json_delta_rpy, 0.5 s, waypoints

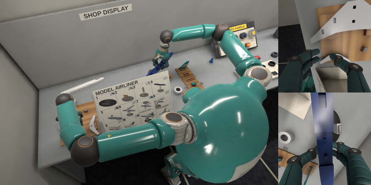R 498 -28 135, 5 7 -100, 92 39 8, 20, tips 0 -18 143, 12 19 145, -12 19 145. L 359 575 100, -5 2 -100, 94 -33 -6, 25, tips 0 22 145, 12 -21 147, -12 -21 147. Base. Camera -156 474 930, 54 -28 -80, -49 -87 -3

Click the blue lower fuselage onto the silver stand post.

{"right": {"position": {"x": 2.0, "y": 7.8, "z": -0.2}, "rotation": {"roll": 0.0, "pitch": -0.4, "yaw": 2.1}, "grip": 0.04, "thumb": {"thumb_x": 0.0, "thumb_y": 29.4, "thumb_z": -15.2}, "index": {"index_x": 0.0, "index_y": -27.7, "index_z": -12.9}, "middle": {"middle_x": 0.0, "middle_y": -27.2, "middle_z": -12.0}}, "left": {"position": {"x": -0.1, "y": 0.0, "z": 0.0}, "thumb": {"thumb_x": 0.0, "thumb_y": -0.3, "thumb_z": 0.7}, "index": {"index_x": 0.0, "index_y": -0.3, "index_z": 0.3}, "middle": {"middle_x": 0.0, "middle_y": -0.3, "middle_z": 0.3}}, "base": {"forward": -0.1, "left": 0.2, "turn_left": 0.0}}
